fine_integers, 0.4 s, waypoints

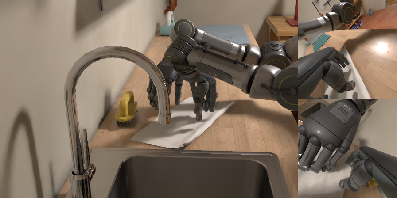R 774 -211 45, 0 0 -100, 41 91 0, 60, tips 17 17 148, 25 95 149, 5 95 149, -15 95 145, -33 97 130. L 664 -157 44, 0 0 -100, 41 91 -1, 60, tips 18 -17 148, 25 -95 149, 5 -95 149, -15 -95 145, -33 -98 130. Camera 653 1013 527, 15 -92 -35, -99 -14 -4
77351,-21067,4522,6576,30694,40,6035,1748,1650,14817,2536,9453,14879,465,9478,14898,-1453,9488,14501,-3271,9723,13027,66423,-15696,4398,-6554,-30694,77,6027,1790,-1669,14800,2489,-9452,14945,470,-9501,14949,-1496,-9498,14470,-3307,-9778,13044

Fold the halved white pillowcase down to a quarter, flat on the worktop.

76405,-20904,1947,6679,30640,85,6071,1748,1662,14819,2534,9459,14876,468,9484,14894,-1452,9507,14503,-3326,9661,12975,66024,-16145,1963,-6701,-30694,146,6022,1746,-1660,14819,2486,-9461,14942,466,-9508,14945,-1493,-9504,14465,-3300,-9797,13041
